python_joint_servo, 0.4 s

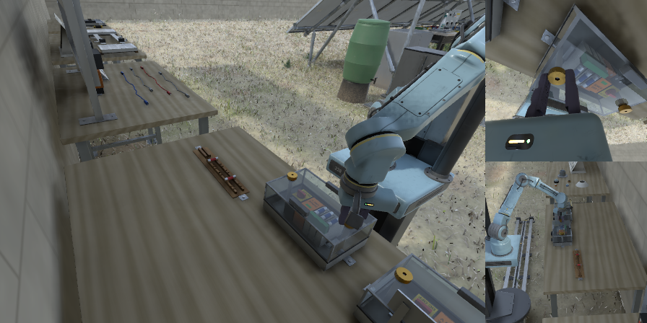R joints -56 41 -47 99 17 66 109, 528 221 108, -1 0 -100, 75 -66 0, 25. Torso joints 507. Base. Camera 955 437 524, -46 -69 -56, -85 53 5
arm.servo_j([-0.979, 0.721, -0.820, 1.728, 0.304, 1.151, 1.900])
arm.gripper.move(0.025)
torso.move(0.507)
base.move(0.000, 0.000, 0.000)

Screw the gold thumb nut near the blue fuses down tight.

arm.servo_j([-0.973, 0.716, -0.808, 1.727, 0.296, 1.146, 1.870])
arm.gripper.move(0.016)
